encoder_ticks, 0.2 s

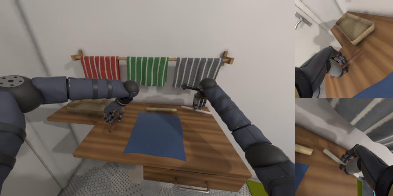R joints 73 21 -40 61 29 -87 34, 744 -240 844, 0 0 -100, 97 -25 0, 7, tips 16 35 124, 21 58 126, 4 57 125, -13 53 122, -27 53 109. L joints 115 25 -116 86 -93 103 -48, 585 212 852, 0 0 -100, -20 -98 0, 13, tips 16 -32 124, 20 -61 126, 4 -59 125, -12 -56 122, -28 -58 110. Torso joints 486. Base. Head 5 28. Camera 141 8 1226, 88 8 -47, 9 -100 0
2879,2281,1591,2746,2379,1063,2432,7,16,35,124,21,58,126,4,57,125,-13,53,122,-27,53,109,3352,2328,727,3023,985,3216,1499,13,16,-32,124,20,-61,126,4,-59,125,-12,-56,122,-28,-58,110,486,0,0,2048,2105,2367

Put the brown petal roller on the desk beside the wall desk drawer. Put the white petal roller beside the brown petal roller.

2851,2318,1606,2843,2399,1020,2433,0,15,51,118,20,46,122,4,53,124,-12,51,121,-28,54,109,3363,2331,738,3079,962,3188,1455,0,15,-48,119,20,-51,122,4,-56,124,-12,-54,121,-28,-58,110,486,0,0,2048,2105,2367
